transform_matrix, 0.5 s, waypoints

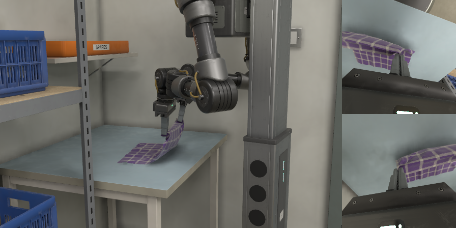R 309 -105 898, 15 14 -98, -32 94 9, 2. L 238 143 901, 13 -10 -99, -22 97 -13, 2. Base. Camera -532 1389 1236, 50 -85 -18, -86 -51 -1
right matrix: -0.935 -0.321 0.150 0.309 -0.301 0.943 0.142 -0.105 -0.187 0.088 -0.978 0.898; gripper: 0.002
left matrix: -0.966 -0.222 0.133 0.238 -0.236 0.966 -0.105 0.143 -0.106 -0.133 -0.986 0.901; gripper: 0.002
base: 0.000 0.000 0.000

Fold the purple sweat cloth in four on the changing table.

right matrix: -0.949 -0.278 0.146 0.360 -0.270 0.960 0.074 -0.075 -0.161 0.031 -0.987 0.878; gripper: 0.001
left matrix: -0.965 -0.229 0.129 0.281 -0.242 0.966 -0.092 0.169 -0.104 -0.120 -0.987 0.881; gripper: 0.000
